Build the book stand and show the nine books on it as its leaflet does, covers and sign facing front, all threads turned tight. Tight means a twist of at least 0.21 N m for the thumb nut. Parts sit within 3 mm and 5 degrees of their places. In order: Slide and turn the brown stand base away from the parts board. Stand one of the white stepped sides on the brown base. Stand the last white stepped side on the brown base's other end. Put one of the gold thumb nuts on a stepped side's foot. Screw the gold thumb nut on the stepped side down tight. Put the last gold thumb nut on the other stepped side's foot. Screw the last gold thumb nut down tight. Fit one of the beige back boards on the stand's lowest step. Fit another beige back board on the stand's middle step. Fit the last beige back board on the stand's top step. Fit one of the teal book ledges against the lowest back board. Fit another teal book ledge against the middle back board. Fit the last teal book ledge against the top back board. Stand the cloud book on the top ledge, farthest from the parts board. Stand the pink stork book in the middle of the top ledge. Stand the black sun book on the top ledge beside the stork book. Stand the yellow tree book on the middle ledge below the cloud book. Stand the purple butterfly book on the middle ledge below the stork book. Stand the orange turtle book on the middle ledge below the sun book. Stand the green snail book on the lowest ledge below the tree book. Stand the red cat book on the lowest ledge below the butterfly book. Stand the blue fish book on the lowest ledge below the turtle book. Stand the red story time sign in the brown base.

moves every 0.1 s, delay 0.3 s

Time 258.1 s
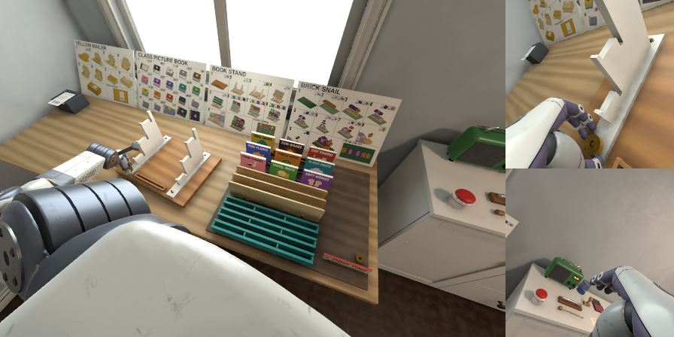C552 R651592267531585543549447569096t515488623i521606624m504606625r487607622l472604602e607583150 L366675385500600500555500417033t513476624i524425625m506431624r490458557l478459552e387590291 E537552

L500500502500451500500t501507502r500502507l501502506
L499500502499467501500t501507502
Lt500502500r500500502l500500502
Lt500499499r500500502l500500502
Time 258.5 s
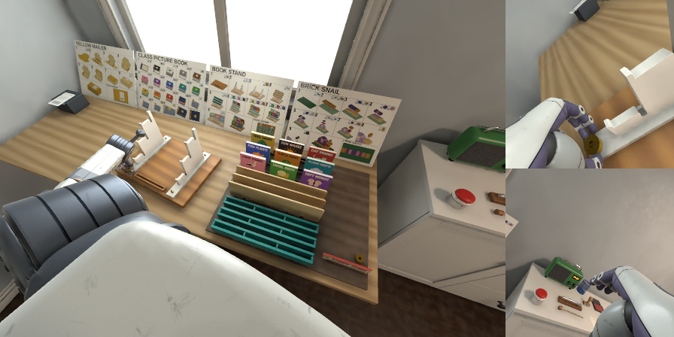C552 R651592267531585543549447569096t515488623i521606624m504606625r487607622l472604602e607583150 L367674386501600501594500466031t515475624i524429625m506430625r490459560l479460555e395600295 E537552

L500499499500500500500r500500502
L500499499t500499500r500500502l500500502
L500499499
L500499498500490500500
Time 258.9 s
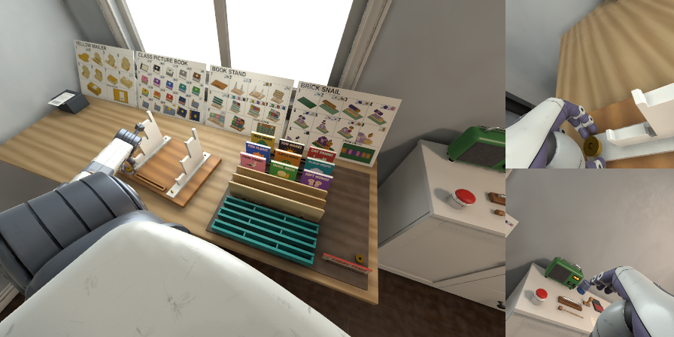C552 R651592267531585543549447569096t515488623i521606624m504606625r487607622l472604602e607583150 L367675386500600500599500486034t515478624i524429625m506429625r490459564l479461558e400603302 E537552

L500499499500476500500
L500500500500466500500
L501500501500464500500
L501500500499473500500
